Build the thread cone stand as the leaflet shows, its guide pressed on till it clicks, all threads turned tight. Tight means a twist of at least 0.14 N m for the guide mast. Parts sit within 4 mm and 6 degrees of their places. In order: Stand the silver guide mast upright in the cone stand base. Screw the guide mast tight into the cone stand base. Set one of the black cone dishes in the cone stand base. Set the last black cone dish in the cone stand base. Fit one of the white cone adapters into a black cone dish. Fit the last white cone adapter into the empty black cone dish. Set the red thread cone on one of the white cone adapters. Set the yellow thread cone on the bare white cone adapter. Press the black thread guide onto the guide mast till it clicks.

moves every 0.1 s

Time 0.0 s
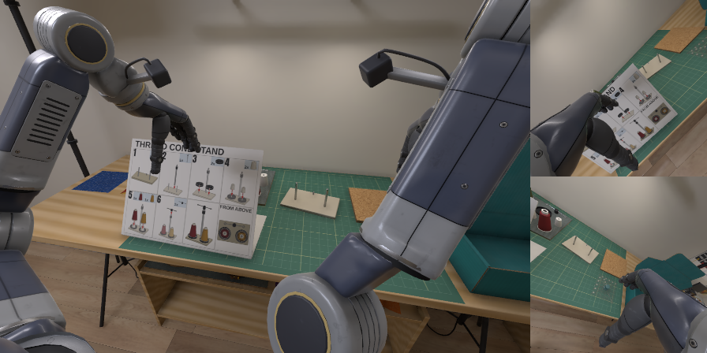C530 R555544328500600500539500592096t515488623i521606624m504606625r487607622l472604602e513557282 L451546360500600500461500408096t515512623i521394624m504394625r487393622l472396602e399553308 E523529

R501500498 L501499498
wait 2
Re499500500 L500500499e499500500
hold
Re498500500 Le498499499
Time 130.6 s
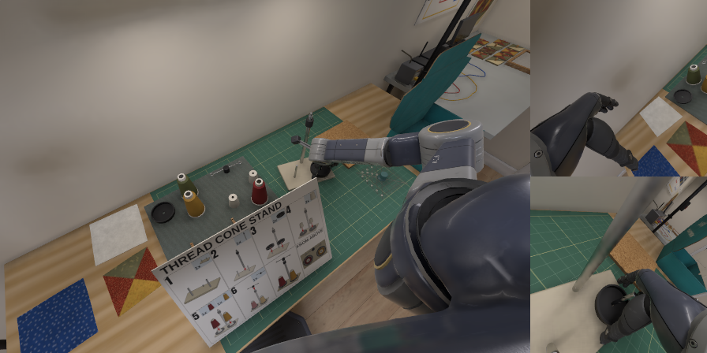C555 R552673389499600501560500580096t515491624i524602626m506603625r490540564l478539559e584576324 L371589291500600500539500408096t515512623i521394624m504394625r487393622l472396602e379585204 E477554

R496476494500497500500r500500502
R492467491500495500500e510475499
R488460486500493500500e511471498
R482456482500490500500e513470495
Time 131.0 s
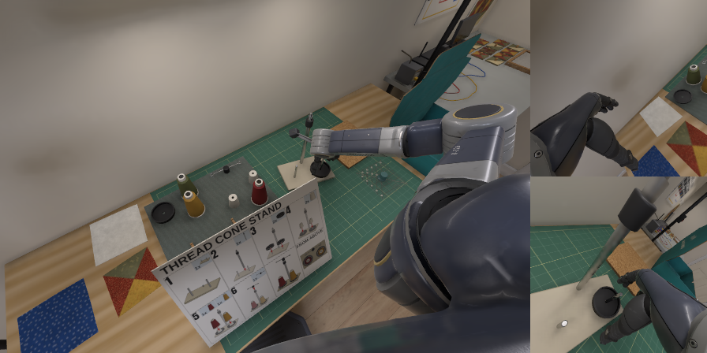C555 R548658384499600501552499585096t515491624i524602625m506603625r490540566l478539559e589567323 L371589291500600500539500408096t515512623i521394624m504394625r487393622l472396602e379585204 E477554

R477456480500487500500e509471496
R472459478499485500500e504470499
R466462478499484500500e500472501 Le500501501
R462465477499482500500e495477503
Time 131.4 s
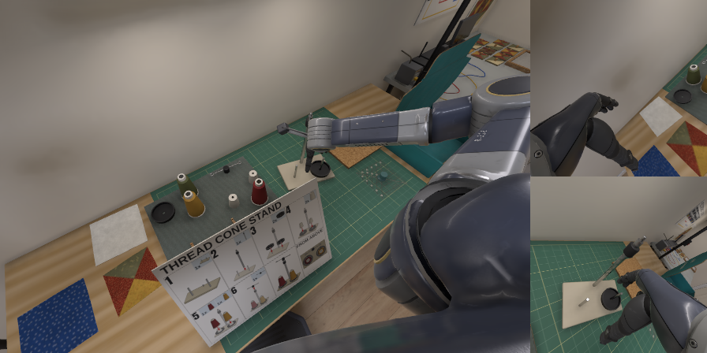C555 R534640375500600501531500595096t515491624i524602625m506603625r490540566l478539559e591554322 L370589291500600500539500408096t515512623i521394624m504394625r487393622l472396602e379585204 E477554

R458469477500481500500e493479505
R455474477500481500500e487484509
R453479477499480500500e484488511
R452482478499480501500e481491512
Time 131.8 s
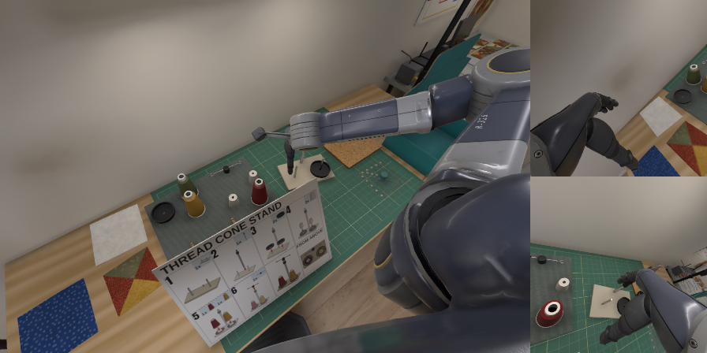C555 R514629365500600500501500600096t515491624i524602625m506603625r490540566l478539559e586546325 L370589291500600500539500408096t515512623i521394624m504394625r487393622l472396602e379585205 E477554

R452486479500481501500e478494514
R452490481500481500500e474497516
R452494481500482500500e472501516
R451497482500483500500e467503517
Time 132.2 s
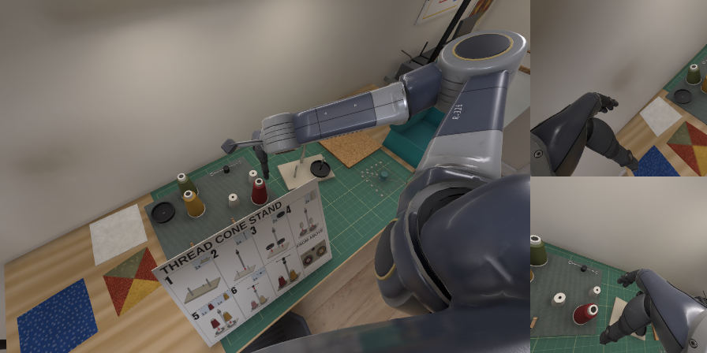C555 R492625356500600500473500596096t515491624i524602625m506603625r490540566l478539559e575544332 L371589291500600500539500408096t515512623i521394624m504394625r487393622l472396602e379585205 E477554

R450500483500483500500e465505516
R450502483500484501500e463507514
R450505483500485501500e461509512
R451507485500486500500e460509511
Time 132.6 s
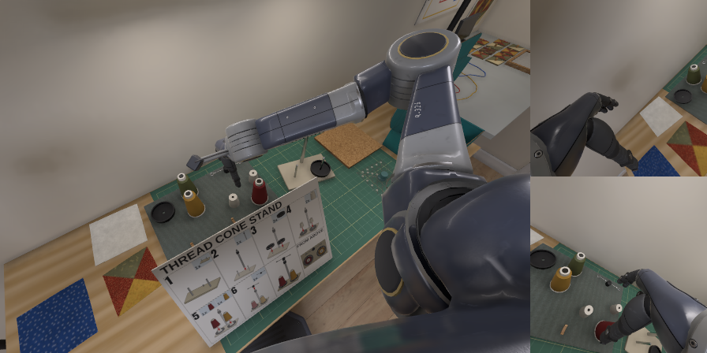C555 R470627349500600500451500587096t515491624i524602625m506603625r490540566l478539559e559547338 L371589291500600500539500408096t515512623i521394624m504394625r487393622l472396602e379585205 E477554

R451511486500488500500e457514508
R452513487500490501500e457516505
R453516487500493501500e456518502
R453517490500496501500e453517499
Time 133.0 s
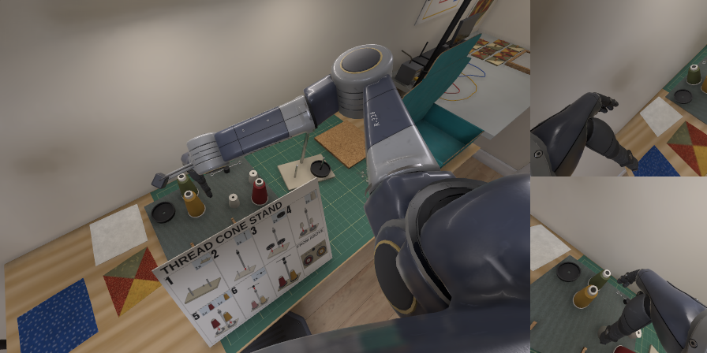C555 R448633344500600499440501580096t515491624i524602625m506603625r490540566l478539559e539553340 L371589291500600500539500408096t515512623i521394624m504394625r487393622l472396602e379585204 E477554

R454523491e454521495
R454525492501499501500e452525490
R455529493e454525486
R458532495e456525482
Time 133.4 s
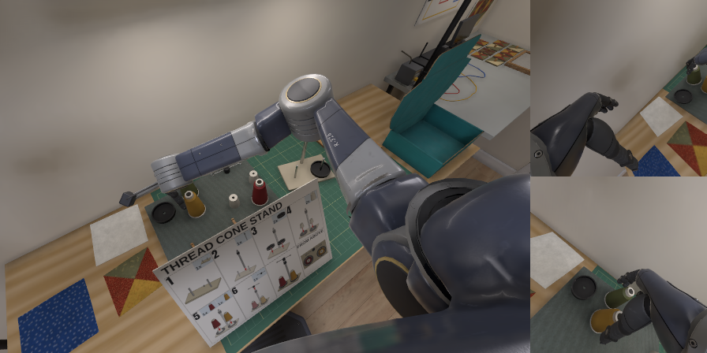C555 R427646341500600500438501579096t515491624i524602625m506603625r490540566l478539559e518563336 L371590291500600500539500408096t515512623i521394624m504394625r487393622l472396602e379585204 E477554

R462535497e460528479
R465535500e461529475
R471534502e466526474
R478530503500500501500
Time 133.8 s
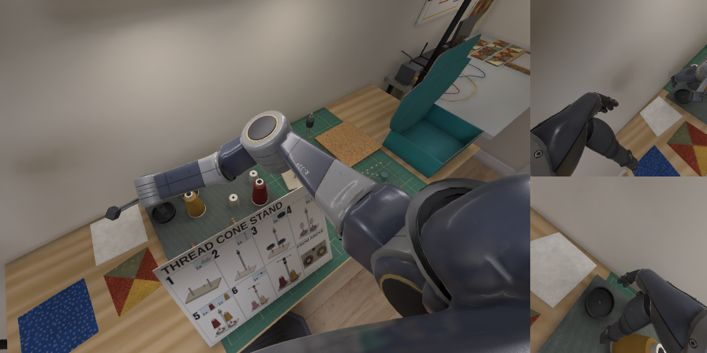C555 R412661341501600499438501579096t515491624i524602625m506603625r490540566l478539559e502575326 L371589291500600500539500408096t515512623i521394624m504394625r487393622l472396602e380585204 E477554

R486521503
R493512502
R498505501
hold
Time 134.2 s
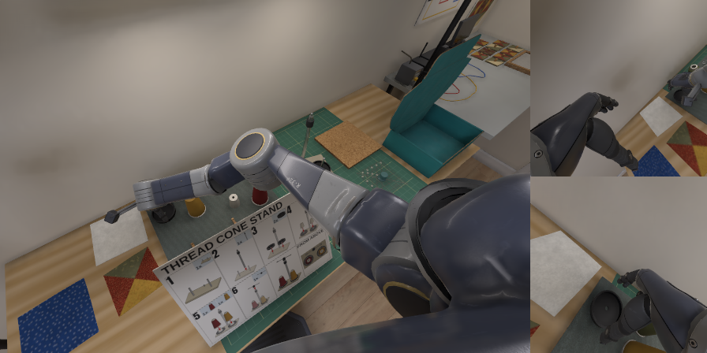C555 R409667341500600499438501579096t515491624i524602625m506603625r490540566l478539559e497580320 L371589291500600500539500408096t515512623i521394624m504394625r487393622l472396602e380585205 E477554

hold
hold
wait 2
R503498500
hold
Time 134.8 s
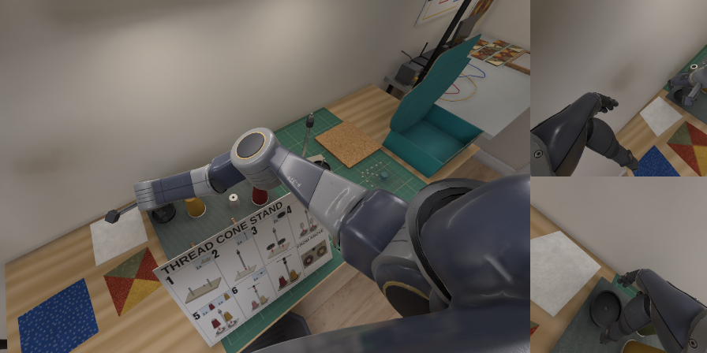C555 R409666341500600499438500579096t515491624i524602625m506603625r490540566l478539559e497580320 L371589291500600500539500408096t515512623i521394624m504394625r487393622l472396602e380585205 E477554

hold
hold
R502502500
R502506500
R502511500501500500500
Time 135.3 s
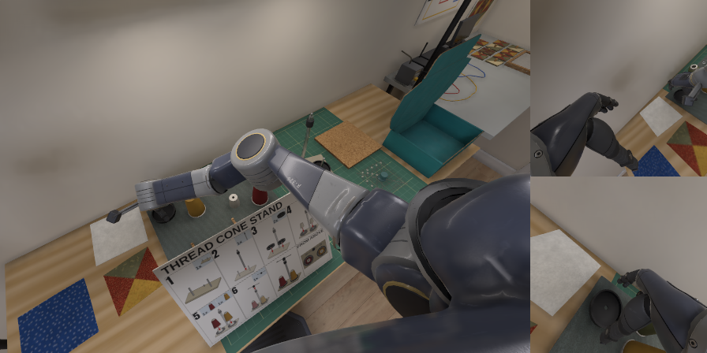C555 R409668342500600499438500579096t515491624i524602625m506603625r490540566l478539559e497581320 L371589291500600500539500408096t515512623i521394624m504394625r487393622l472396602e380585205 E477554

R502514500
R503515500
R503513500t500505500i500495500m500495500
R502509500t500506500
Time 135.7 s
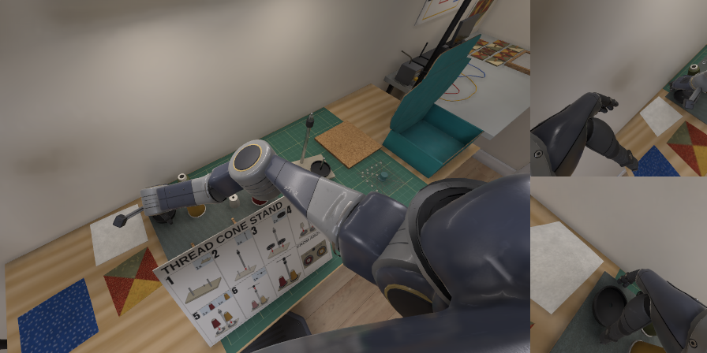C555 R410674342500600500438500579094t515492624i524601625m506602625r490540566l478539559e496585317 L371589291500600500539500408096t515512623i521394624m504394625r487393622l472396602e380585205 E477554

R501505499i500495500m500495500
Rt500505500i500495500m500495500
Rt500506500i500495500m500495500
Rt500506500i500495500m500495500
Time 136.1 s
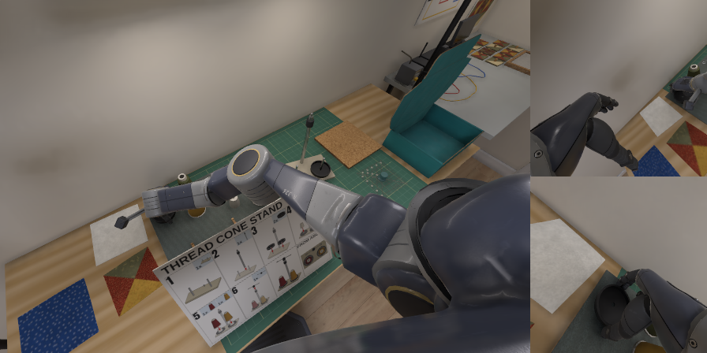C555 R410676342500600500438500579079t515500624i524593625m506595625r490540566l478539559e495586315 L371589291500600500539500408096t515512623i521394624m504394625r487393622l472396602e380585205 E477554

Rt500506500i500495500m500495500
Rt500501500i499500500m500495500
Rm500495500
Rt500503500i500499500m500499500
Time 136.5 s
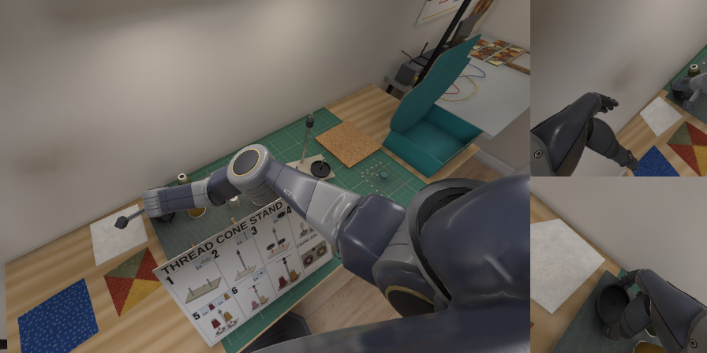C555 R410676342500600500438500579075t515501624i523592625m506590625r490540566l478539559e495586315 L371589291500600500539500408096t515512623i521394624m504394625r487393622l472396602e380585205 E477554

Rt500511501i500495500m500497500r500500499
Rt501518500i500492500m500494499r500500497l501500497
Rt501521500i499490501m500492500
Rm500491500r500500497
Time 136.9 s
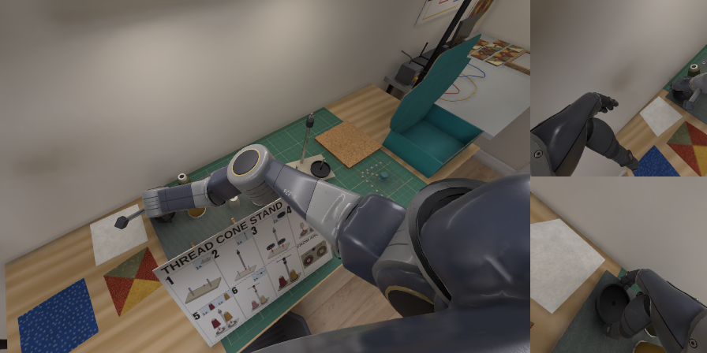C555 R410676342500600500438500579072t515504624i524592625m506590625r490540564l479539557e495586315 L371589291500600500539500408096t515512623i521394624m504394625r487393622l472396602e380585205 E477554

Ri499489500m500491499r500500497l501500498
Rm500490499l500500498
Rr500500497l500500498
R502496499
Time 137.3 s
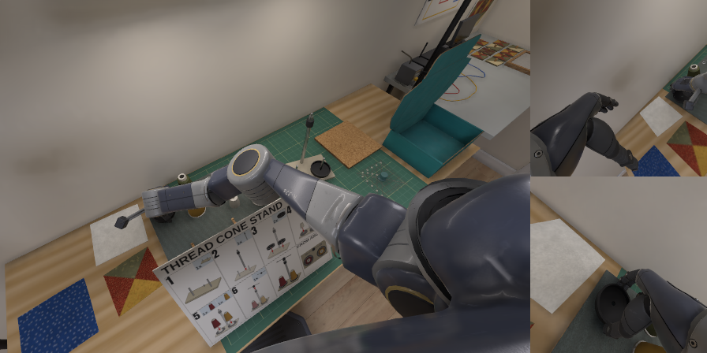C555 R410676342500600500438500579072t515504624i523591625m506590625r490540561l479540555e495586315 L371589291500600500539500408096t515512623i521394624m504394625r487393622l472396602e380585205 E477554

R503491499m500491499r500500497l500501498
R505481501e504486512
R507471501
R512461503500501500500r500501498l500501498
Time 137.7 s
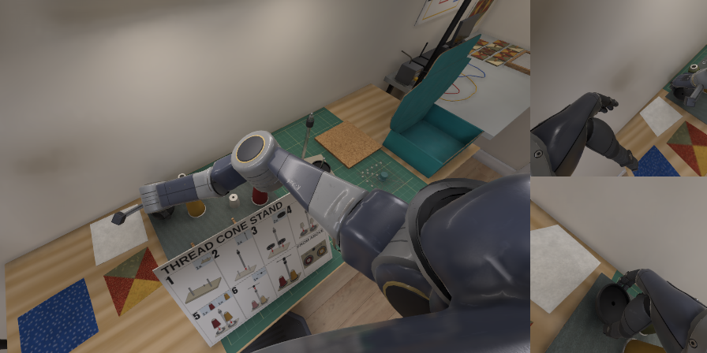C555 R411668343500600501438499579072t515504624i523591625m506590625r490540558l479540553e498580321 L371589291500600500539500408096t515512623i521394624m504394625r487393622l472396602e380585205 E477554

R517453504500502499500
R521450506500502499500e522469523
R525451507500502500500r499501499e526467522
R530453508499502500500e529469520
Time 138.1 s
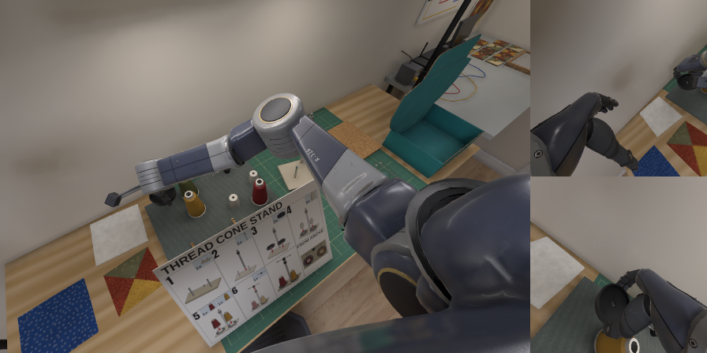C555 R419647345500600501441499581072t515504624i523591625m506590625r490541556l478541551e509567332 L371589291500600500539500408096t515512623i521394624m504394625r487393622l472396602e379585204 E477554

R534456509499502499500
R537460511500503499500r500502500
R539465512499503500500e537477512 Le500501501
R542470513499503500500e541479509
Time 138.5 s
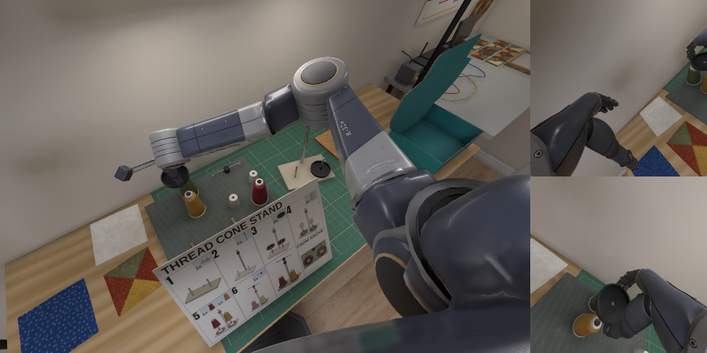C555 R434630350500600501444499583072t515504624i523591625m506590625r490543556l478541551e525556338 L371589291500600500539500408096t515512623i521394624m504394625r487393622l472396602e379585204 E477554

R546475514e543481506
R549479515500503499500e546483503
R552483516500504500500e546484499
R554488516500503500500e550489496
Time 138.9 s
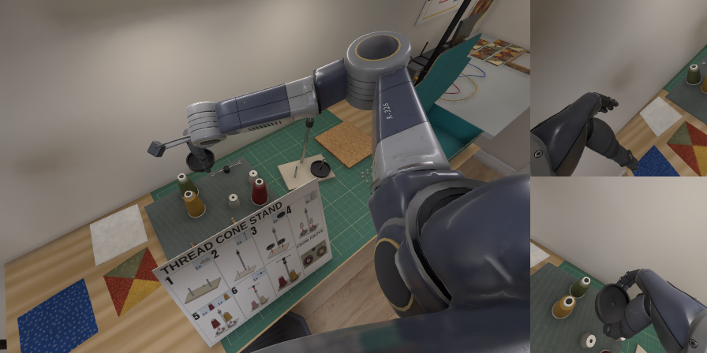C555 R455621357500600501448499586072t515504624i523591625m506590625r490543556l478541551e546547340 L371589291500600500539500408096t515512623i521394624m504394625r487393622l472396602e379585204 E477554

R556493517499503500500e550491492
R556499517499503500500e549492488
R556504517500503499500e546497486
R555508517500503499500e544501484
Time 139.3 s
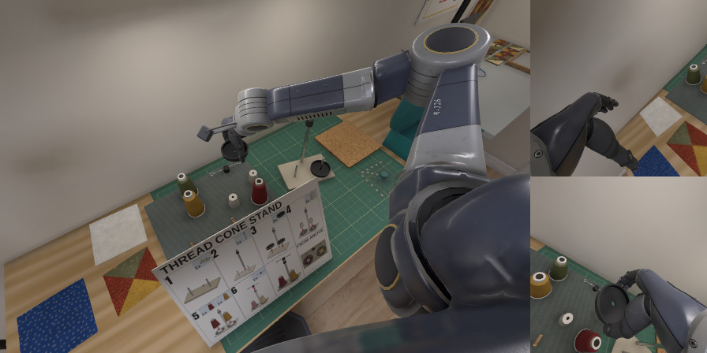C555 R479620365500600501452500588072t515504624i523591625m506590625r490543556l478541551e567544335 L371589291500600500539500408096t515512623i521394624m504394625r487393622l472396602e379585205 E477554

R554513516500503500500e541504482
R552518515500503500500e535507482
R550521515500503500500e531508482
R547525515500503500500e525511484
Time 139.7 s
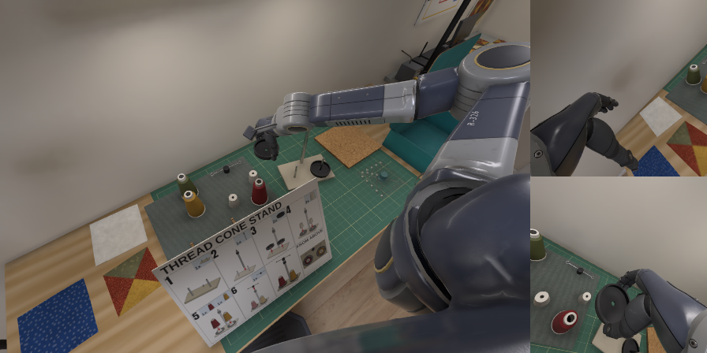C555 R499626371500600500455500590072t515504624i523591625m506590625r490543556l478541551e584547327 L371589291500600500539500408096t515512623i521394624m504394625r487393622l472396602e379585205 E477554

R544529513500503500500e521513486
R540533512500502500500
R536536511500502500500
R530534508
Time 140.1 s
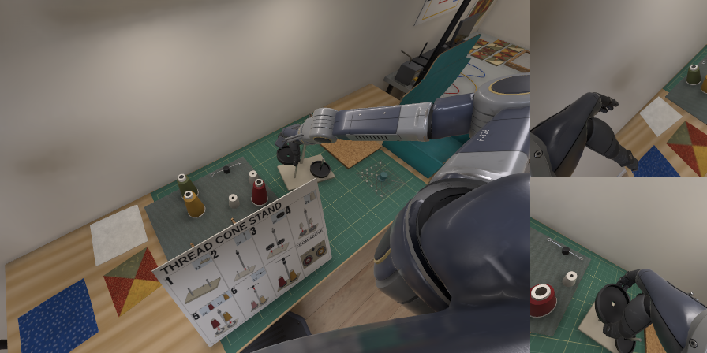C555 R520643378500600500459500591072t515504624i523591625m506590625r490543556l478541551e592555321 L370590291500600500539500408096t515512623i521394624m504394625r487393622l472396602e379585205 E477554

R523530506501501500500
R515522504e500513499
R509514501500501500500e498508501
R504506500
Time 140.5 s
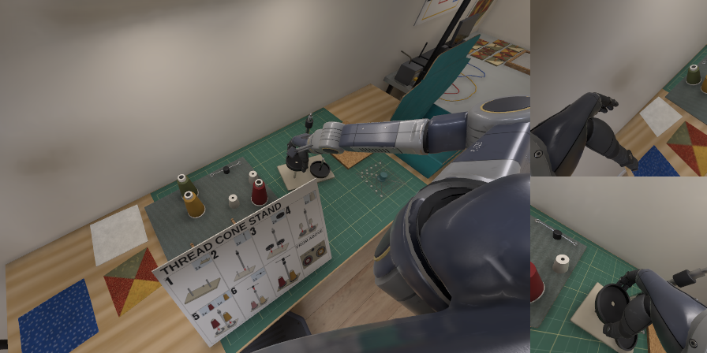C555 R527653381500600500460500592072t515504624i523591625m506590625r490543556l478541551e594561319 L370590291500600500539500408096t515512623i521394624m504394625r487393622l472396602e379586204 E477554

hold
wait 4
R500499499
R499499499
hold
